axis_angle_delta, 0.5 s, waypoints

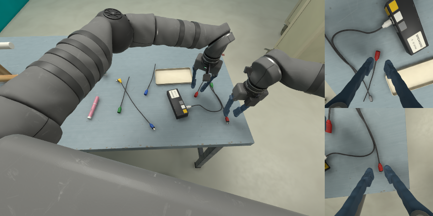R 471 -183 61, -2 6 -100, 26 -96 -7, 28. L 578 -30 61, 1 7 -100, 18 98 7, 28. Camera 87 17 612, 51 13 -85, 25 -97 0

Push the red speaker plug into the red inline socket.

right position: 0.0 0.0 -0.1; rotation: 0.17 -0.05 0.98 1.2
left position: 0.3 -0.4 -0.1; rotation: 0.01 -0.26 -0.97 2.0
